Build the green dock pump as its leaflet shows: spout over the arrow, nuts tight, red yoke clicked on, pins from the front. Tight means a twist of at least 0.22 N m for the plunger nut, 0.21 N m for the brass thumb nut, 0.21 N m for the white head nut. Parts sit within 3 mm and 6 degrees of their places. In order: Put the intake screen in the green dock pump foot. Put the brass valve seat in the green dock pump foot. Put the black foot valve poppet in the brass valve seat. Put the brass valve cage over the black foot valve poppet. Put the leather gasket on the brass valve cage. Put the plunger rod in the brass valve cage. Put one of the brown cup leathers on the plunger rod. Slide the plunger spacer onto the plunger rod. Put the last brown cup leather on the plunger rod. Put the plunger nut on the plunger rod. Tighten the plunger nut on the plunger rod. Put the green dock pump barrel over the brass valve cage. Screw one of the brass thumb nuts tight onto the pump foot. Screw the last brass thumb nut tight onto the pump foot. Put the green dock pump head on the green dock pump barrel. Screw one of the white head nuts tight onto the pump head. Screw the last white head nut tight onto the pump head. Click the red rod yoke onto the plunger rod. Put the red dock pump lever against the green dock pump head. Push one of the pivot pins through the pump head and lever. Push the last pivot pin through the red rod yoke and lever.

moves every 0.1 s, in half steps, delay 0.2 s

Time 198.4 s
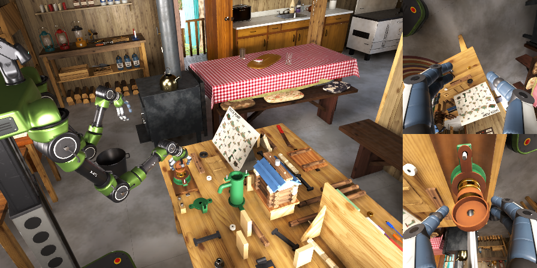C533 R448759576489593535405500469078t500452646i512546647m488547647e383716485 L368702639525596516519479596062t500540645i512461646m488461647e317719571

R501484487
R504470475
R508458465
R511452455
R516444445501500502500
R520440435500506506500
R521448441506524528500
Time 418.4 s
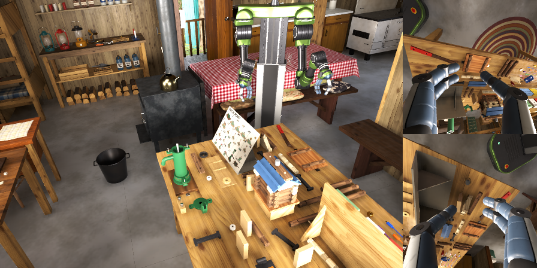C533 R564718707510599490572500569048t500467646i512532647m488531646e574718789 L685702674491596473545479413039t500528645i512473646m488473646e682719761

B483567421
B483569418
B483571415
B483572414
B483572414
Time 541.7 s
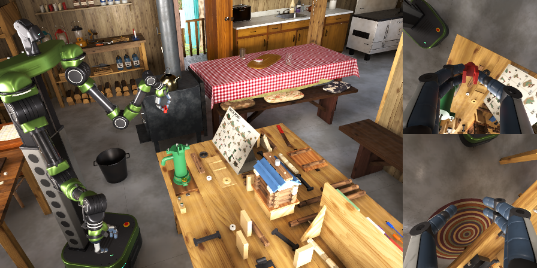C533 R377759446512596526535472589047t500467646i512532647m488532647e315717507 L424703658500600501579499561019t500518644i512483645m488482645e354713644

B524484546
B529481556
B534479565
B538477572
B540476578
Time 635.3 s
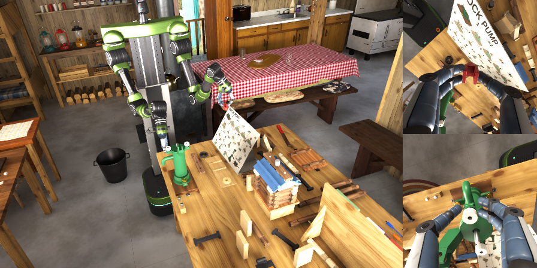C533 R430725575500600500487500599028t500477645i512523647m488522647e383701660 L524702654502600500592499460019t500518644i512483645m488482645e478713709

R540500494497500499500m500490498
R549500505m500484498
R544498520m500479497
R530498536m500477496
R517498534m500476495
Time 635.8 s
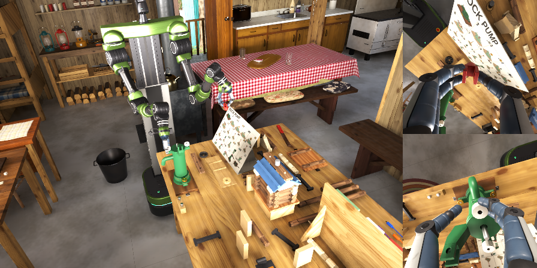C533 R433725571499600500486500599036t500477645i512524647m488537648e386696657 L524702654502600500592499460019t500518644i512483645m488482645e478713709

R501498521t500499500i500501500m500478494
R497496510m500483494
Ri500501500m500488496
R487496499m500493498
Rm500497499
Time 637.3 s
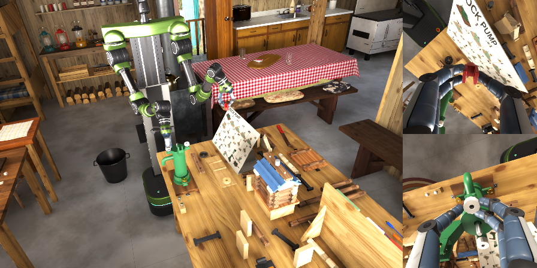C533 R436725575501600499487501599022t500481645i512524647m488515646e386699660 L525703655501600500592499460019t500518644i512483645m488482645e478713709

Rt500515493i500485495m500487495
Rt500516493i500484495m500486495
Rt500518492i500482494m500485494
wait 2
R485500499499516503500
R485500499500532500500
R485500499500546500500
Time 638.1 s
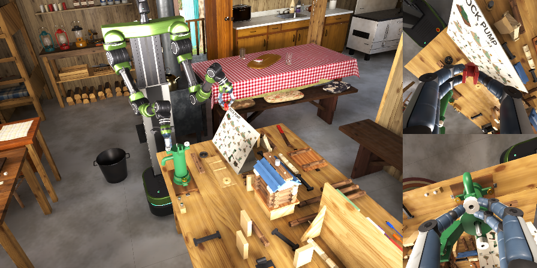C533 R436725575501600500487500599016t500484643i512521646m488513645e386699660 L525703655501600500592499460019t500518644i512483645m488482645e478713709

R485500499500552500500
R485500499499554503500
R485500501499554503500
R485500501499546503500t500517493i500483494
R485500501501536502500
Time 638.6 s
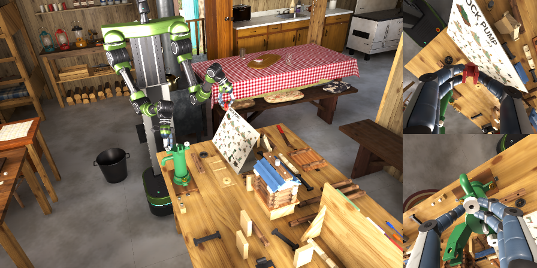C533 R435725575501600500515500599016t500484644i512521646m488513645e388697659 L525703654501600500592499460019t500518644i512483645m488482645e478713709

R485500501501528502500
R488500502500524500500
R488500502500522500500
R488500502500520500500
R488500502501520502500
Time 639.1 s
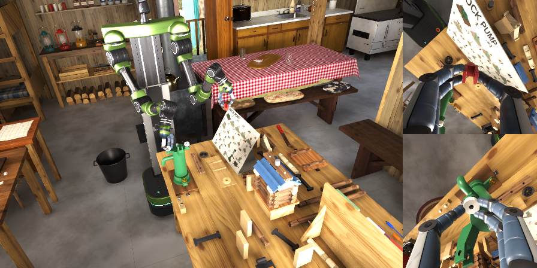C533 R435725575501600499536500593017t500484644i512521646m488513645e390695658 L525703654501600500592499460019t500518644i512483645m488482645e478713709

R488500502501520502500
R488500502501522502500
R488500502500522500500
R489500504500522500500
R489500504500520500500
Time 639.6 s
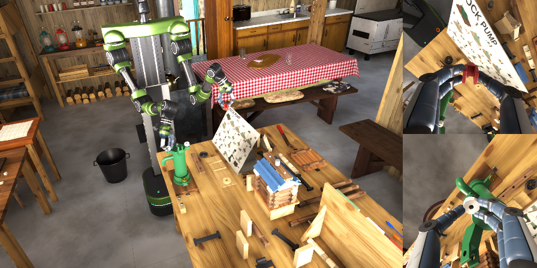C533 R435725574501600500546500589017t500484644i512521646m488513645e391693657 L525703654501600500592499460019t500518644i512483645m488482645e478713709

R489500504501520502500
R489500504501520502500
R489500504501522502500
R489500504500522500500
R489500504500522500500
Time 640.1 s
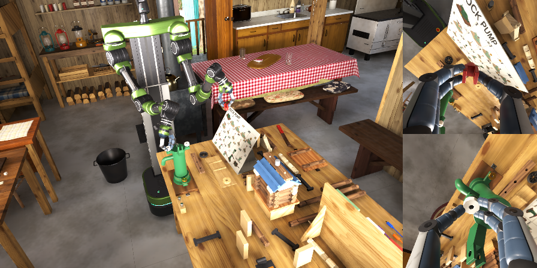C533 R435725574501600500556500583017t500484644i512521646m488513645e393692656 L525703654501600500592499460019t500518644i512483645m488482645e478713709

R489500504500522500500
R496498501500496500500
hold
hold
R494498502
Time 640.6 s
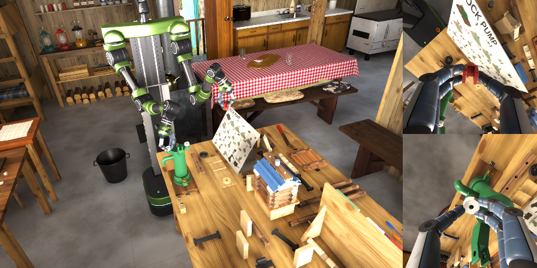C533 R435725574501600500562500578016t500484644i512521646m488513645e393690655 L525703654501600500592499460019t500518644i512483645m488482645e478713709

hold
R496498501
hold
hold
hold
R496498501500500500500
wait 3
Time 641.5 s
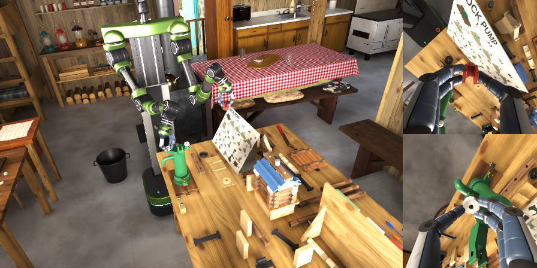C533 R435725574501600500559500581016t500484644i512521646m488512645e393691655 L524703654501600500592499460019t500518644i512483645m488482645e478713709

Rt500512495i500487495m500490496
Rt500504499i500495499m500497499
Rt500499500i500501500m500501500
Rt500498500i500502500m500502500
Rt500497500i500503500m500503500
Rt500496500i500503500m500504500
Rt500492501i500506500m500512501
Rm500514501
Rt500495501i500501500m500510501
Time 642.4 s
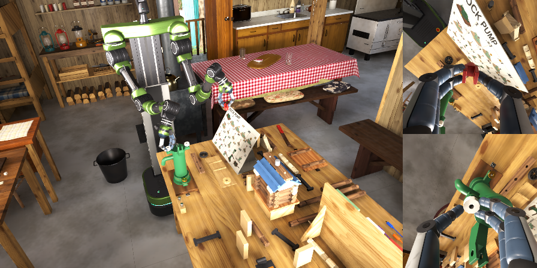C533 R435725574501600500559500581024t500480644i512525647m488516645e393691655 L525703654501600500592499460019t500518644i512483645m488482645e478713709

Rt500497501i500498500m500504500
Rm500499500
Rm500499500
hold
hold
R497466503 L496524482497482510500
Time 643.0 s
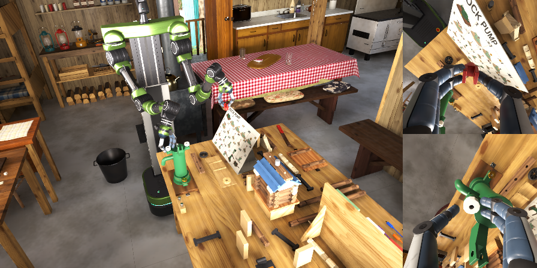C533 R435725574501600500559500581038t500472646i512527647m488527646e393691655 L524703654501600500592499460019t500518644i512483645m488482645e478713709

R491434505499500498500 L495554459493464522500
R473408508498498494500 L494590432490440536500
R449404513496496489500 L493614413487424545500
R409418525491492486500 L491628401487410550500
R373436537487488483500 L489634395488398547500
R345456547485484489500 L487632392489388545500
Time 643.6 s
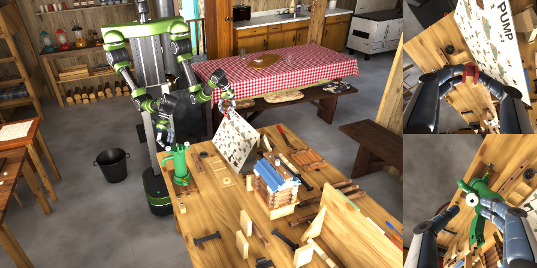C533 R432714575503600499559499581038t500472646i512527647m488527646e392691654 L524714646487599495598512483019t500518644i512483645m488482645e478712708

R330470553484484491500 L484626389491380540500
R326482554484486497500 L483612385492374535500
R325488552484488502500 L481594381493370528500
R327492552484490504500 L478568378494368524500
R326494550485490506500 L472542374494368519500
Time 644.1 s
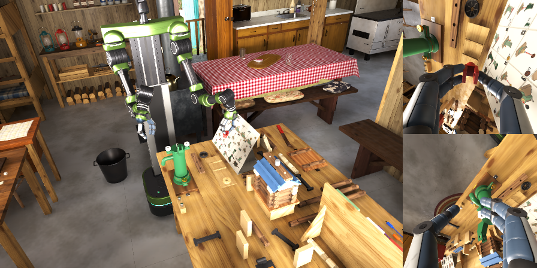C533 R405705582512599489551503586038t500472646i512527647m488527646e376705662 L521739624470591470577541548019t500518644i512483645m488482645e481708702

R328496547485492506500 L461508372494368517500
R331494546485494506500 L448478372492368518500
R344494541486496503500 L432446376492368518500
R362492536488498502500 L416424384491368521500
R385494530490498502500 L400404397492372524500
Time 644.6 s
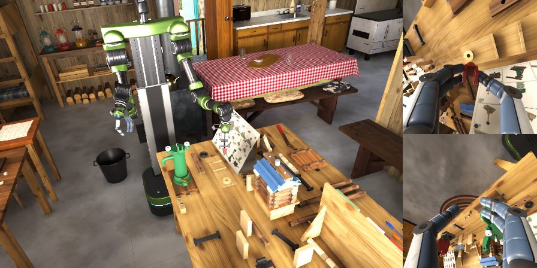C533 R372704591510597480545513588038t500472646i512527647m488527646e359716674 L517747598495586449508551585019t500518644i512483645m488482645e481700690

R408494523492500501500 L384396413496374529500
R440496516494500500500 L371390435501380536500
R467496510496500501500 L361392454505384541500
R487496505 L354396475510392543500
L350402492515400546500
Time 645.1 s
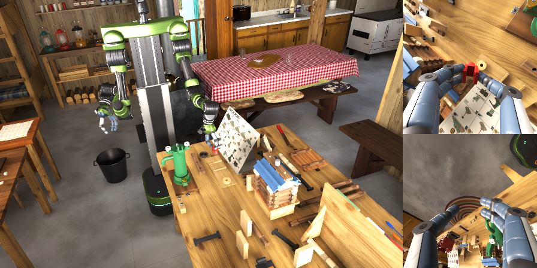C533 R350703596510596473544520588038t500472646i512527647m488527646e350719681 L498730578525585454434550557019t500518644i512483645m488482645e473688676

L347408508522408547500
L351414517524416549500
L360422525528428545500
L375430525526438541500
L396444526523450534500
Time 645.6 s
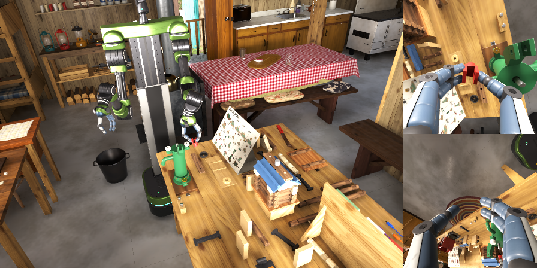C533 R349703596510596472544521587038t500472646i512527647m488527646e350719682 L470712575521596480402522503019t500518644i512483645m488482645e464680668

L417454523519462527500
L446470516511476519500
L472482510506486511500
hold
L500496504501498502500
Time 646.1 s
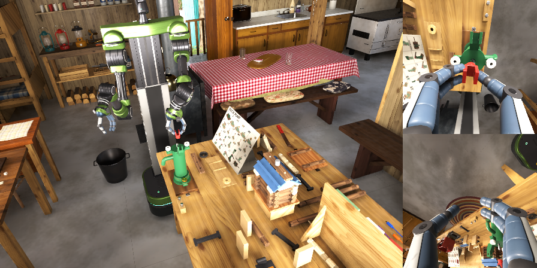C533 R348703596510596473544521587038t500472646i512527647m488527646e350719682 L449702579503600498404502472019t500518644i512483645m488482645e459677666

hold
hold
L501498504
hold
hold
R503498503
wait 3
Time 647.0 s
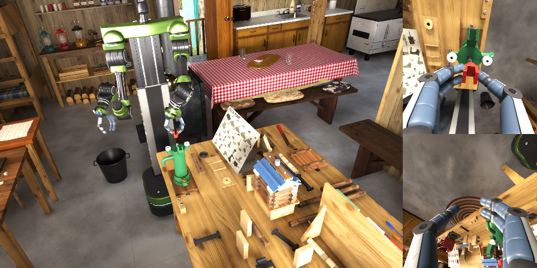C533 R349703596510596473544521587038t500472646i512527647m488527646e350719682 L448701580501600500405500469019t500518644i512483645m488482645e459677666

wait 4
L502518506502494499500
L503538507506490500500
L503550507
L502548506
L502538506
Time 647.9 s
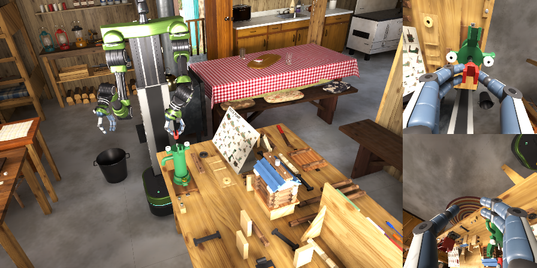C533 R349703596510596473544521587038t500472646i512527647m488527646e350719682 L448705580501600502406501466019t500518644i512483645m488482645e459678666

L501530504500498500500
hold
L501508504
hold
hold
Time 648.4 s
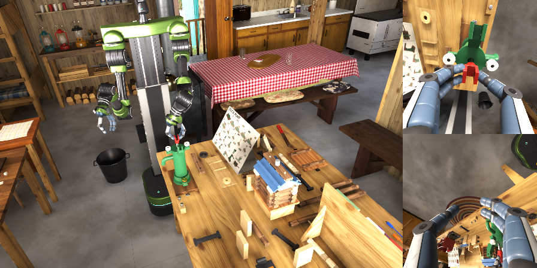C533 R349703596510596473544521587038t500472646i512527647m488527646e350719682 L448712580501600503406502465019t500518644i512483645m488482645e459681668

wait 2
L500502504
L499506503
L499510503499500498500
L501512502
L501512504
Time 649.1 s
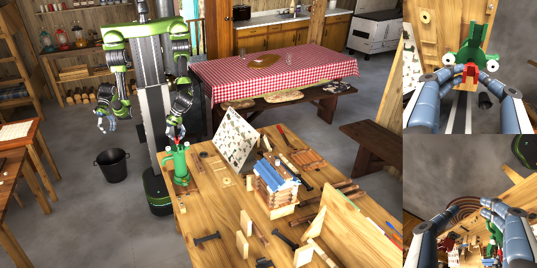C533 R349703596510596473544521587038t500472646i512527647m488527646e350719682 L448712580501600503407502465019t500518644i512483645m488482645e459681668

L501514504
L501512504
L501514504
L501512504
L501512504
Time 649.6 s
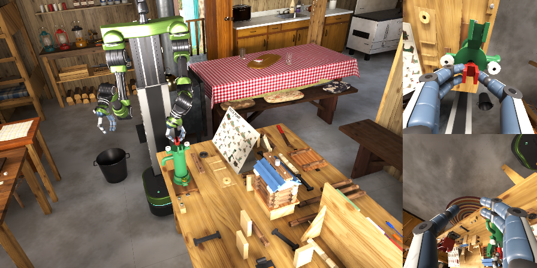C533 R349703596510596473544521587038t500472646i512527647m488527646e350719682 L448715580502600503407502465019t500518644i512483645m488482645e458682669

L501508504
hold
L501498504
hold
hold
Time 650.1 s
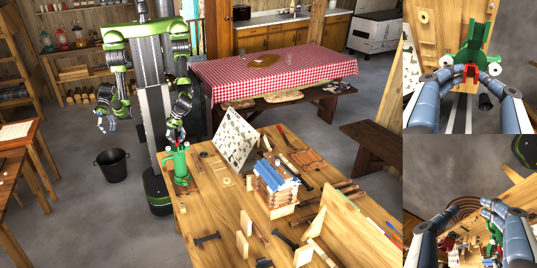C533 R349702596510596472544521587038t500472646i512527647m488527646e350719682 L448717580502600502406502465019t500518644i512483645m488482645e458682669

hold
hold
hold
hold
L501502502
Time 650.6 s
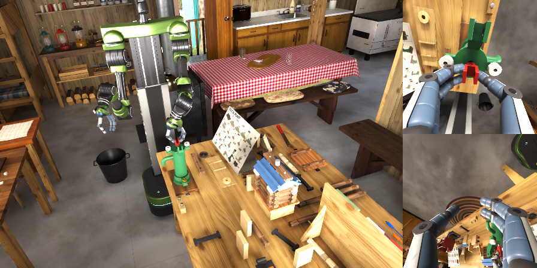C533 R349703596510596473544521587038t500472646i512527647m488527646e350719682 L448717580502600503407502465019t500518644i512483645m488482645e459682669

L501506502
L501508504
L501512504
L501514504
L501516504
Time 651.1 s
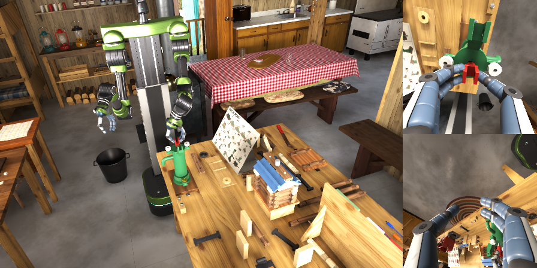C533 R349702596510596472544521587038t500472646i512527647m488527646e350719682 L448717580502600502407502465019t500518644i512483645m488482645e458682669

L501520504
L501522504
L501522504
L501524504
Lt500475488i500519492m500519493
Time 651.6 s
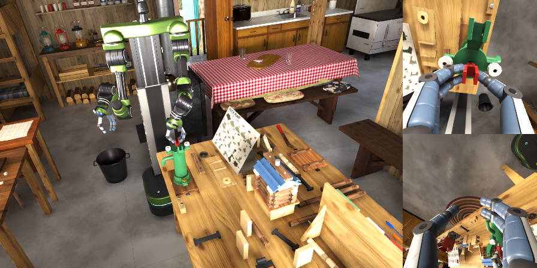C533 R349702596510596472544521587038t500472646i512527647m488527646e350719682 L448717580501600502407502465018t500518644i512483645m488482645e459682669

hold
hold
L503514503
L505508502
L505502502
L505496502
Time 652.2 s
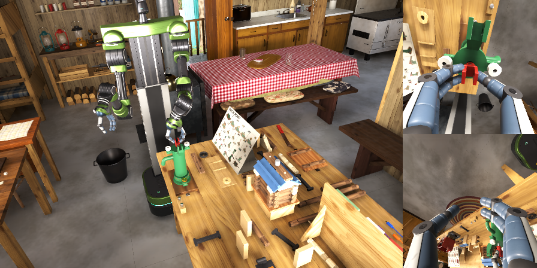C533 R349702596510596472544521587038t500472646i512527647m488527646e350719682 L448717580501600502406502465018t500517643i512482645m488481645e458682669

L503492503
L503490503
hold
hold
hold
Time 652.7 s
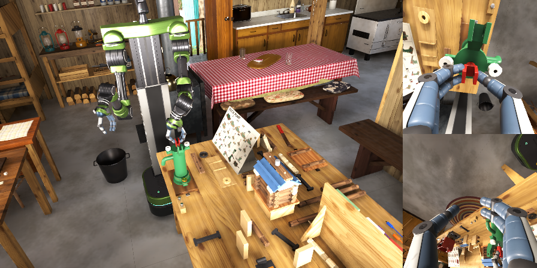C533 R349703596510596473544521587038t500472646i512527647m488527646e350719682 L448717580502600503407503465019t500517643i512482645m488481645e459682669

L500496504t500487495i500510497m500510497
L500500504t500500499i500501500m500501500
Lt500501500i500499500m500499500
L501502504t500502500i500497500m500497500
Lt500502500i500496500m500496500
Lt500507500i500492500m500493500
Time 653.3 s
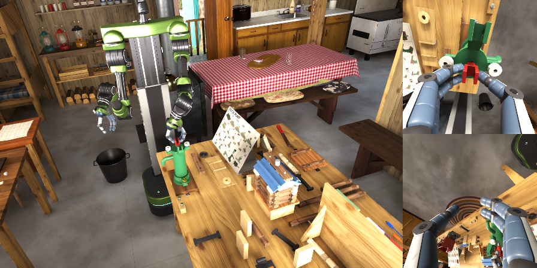C533 R349702596510596472544521587038t500472646i512527647m488527646e350719682 L448717580502600503407503465023t500520644i512481646m488480646e458682669

Lt500509501m500493500
Lt500508501i500494500
Lt500504501
Li500498501m500498501
hold
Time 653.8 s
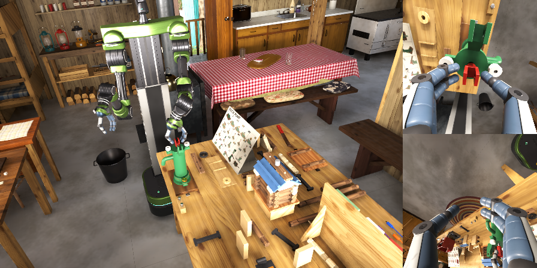C533 R349703596510596473544521587038t500472646i512527647m488527646e350719682 L448717580502600503407502465040t500529645i512473646m488472646e459682669

hold
L501472504t500501500i500499500m500499500
L501446504
L501418504
L502410506498502501500
L506424521496506500500
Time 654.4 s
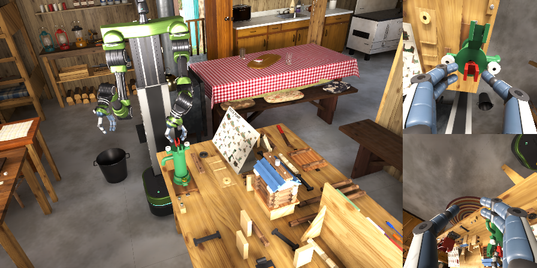C533 R349703596510596473544521587038t500472646i512527647m488527646e350719682 L448713580502600503407502464043t500531645i512470647m488470647e459682668

L510454537492510501500
L515492546494508502500
L518518542499504503500
L514522531
hold
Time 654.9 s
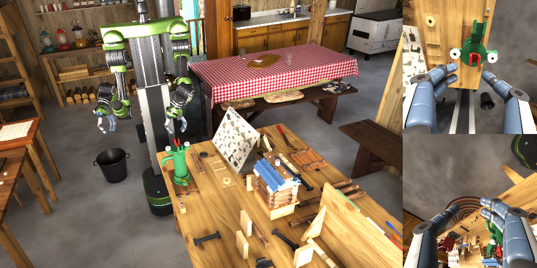C533 R349703596510596473544521587038t500472646i512527647m488527646e350719682 L449703585501600499405501468044t500531645i512470647m488470647e459682669

hold
hold
hold
hold
hold
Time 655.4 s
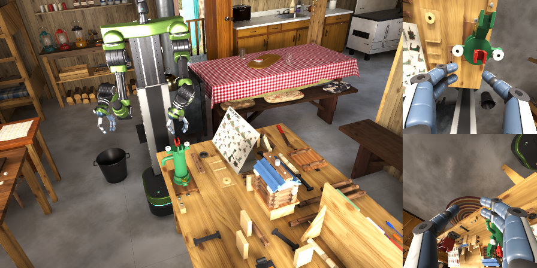C533 R349703596510596473544521587038t500472646i512527647m488527646e350719682 L451706587500600500405500468044t500531645i512470647m488470647e460686671

B500503500
B500509500
B500516500
B500522500
B500529500
B500535500
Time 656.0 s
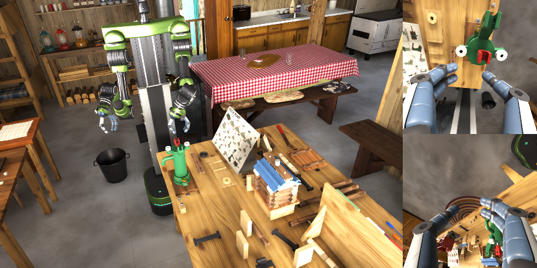C533 R352703597510596473544520587038t500472646i512527647m488527646e353719683 L454706588501600500405501468044t500531645i512470647m488470647e464686672

B500541500
B500546500
B500552500
B500556500
B499561500
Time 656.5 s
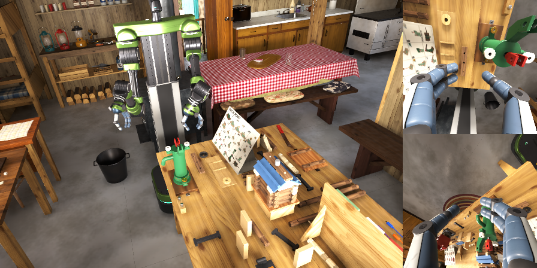C533 R372703604510596473544521587038t500472646i512527647m488527646e371719689 L474706595501600500405501468044t500531645i512470647m488470647e481686678

B499564500
B500568500
B500571500
B500574500
B500575500
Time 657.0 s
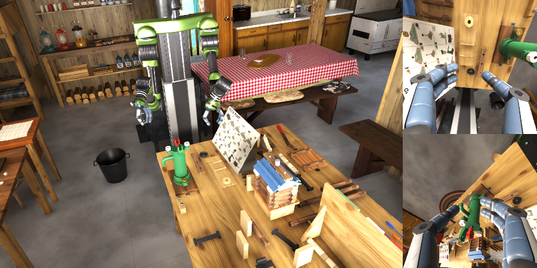C533 R403702614510596472544521587038t500472646i512527647m488527646e401719699 L505705606501600500405501468044t500531645i512470647m488470647e512686689

B500576500
B500576500
B500577500
B500576500
B499575499
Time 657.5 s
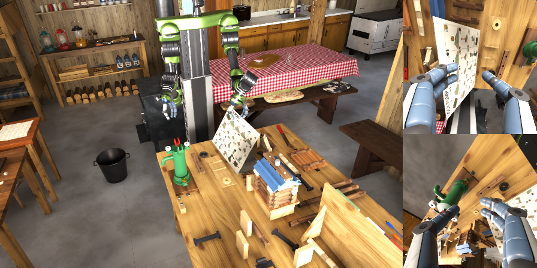C533 R441702627510596473544521587038t500472646i512527647m488527646e438719712 L543706618500600500405500468044t500531645i512470647m488470647e549686701

B500573500
B500571500
B500568500
B499565500
B500561500
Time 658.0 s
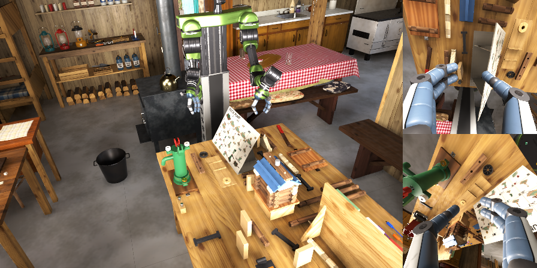C533 R477702639510596472544521587038t500472646i512527647m488527646e475719724 L579706630500600500405500468044t500531645i512470647m488470647e585686713

B500556500
B500551500
B500546500
B500541500
B500535500
